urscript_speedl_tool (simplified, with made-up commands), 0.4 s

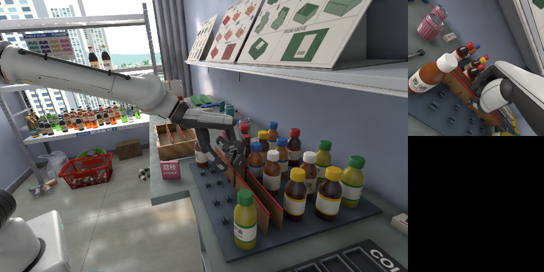R 48 302 501, 29 93 -23, 92 -21 32, 13, tips 21 49 176, 34 83 178, 9 83 178, -14 57 94, -31 56 85. Base. Camera 1219, -3 39 92, 100 8 0

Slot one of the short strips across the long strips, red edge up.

speedl(in_tool([0.007, -0.005, 0.022, 0.00, 0.00, 0.00]), a=5)
rq_move(231)
set_thumb([0.000, 0.000, 0.000])
set_index([0.000, 0.000, 0.000])
set_middle([0.000, 0.000, 0.000])
set_ring([0.000, 0.000, 0.000])
set_little([0.000, 0.000, 0.000])
set_base([0.000, 0.000, 0.000])
